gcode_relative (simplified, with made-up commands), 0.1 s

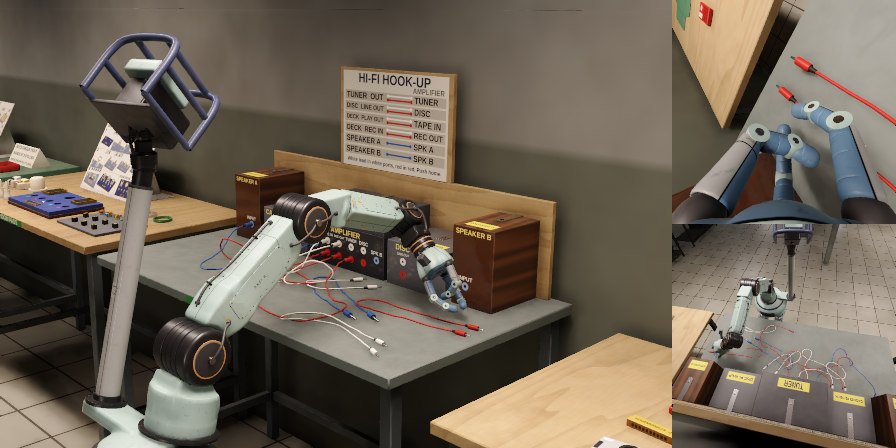R 631 -159 54, 3 -71 -70, -2 70 -71, 28, tips 0 29 103, 16 9 147, -17 9 147. Base. Camera -931 -1426 745, 66 72 -24, 74 -68 0

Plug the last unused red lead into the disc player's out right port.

G91 G1 X-1.5 Y-8.2 Z-7.1 A0.0 B0.0 C1.4 S28.4
